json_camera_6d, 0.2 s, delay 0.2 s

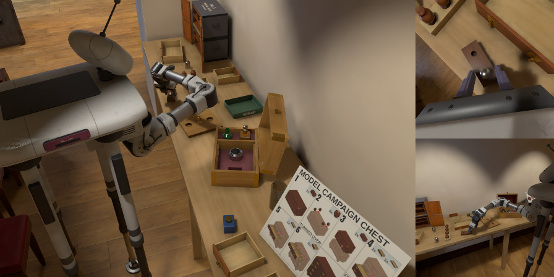R -203 -249 2058, 19 39 90, 94 19 -28, 44. Base. Camera 1115, -3 -79 -62
{"arm": {"position": [-0.203, -0.249, 2.058], "rotation": [0.278, -0.900, 0.336, 0.942, 0.186, -0.281], "gripper": 0.044}, "base": [0.000, 0.000, 0.000]}

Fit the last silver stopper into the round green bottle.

{"arm": {"position": [-0.203, -0.248, 2.060], "rotation": [0.278, -0.901, 0.334, 0.942, 0.187, -0.280], "gripper": 0.004}, "base": [0.000, 0.000, 0.000]}
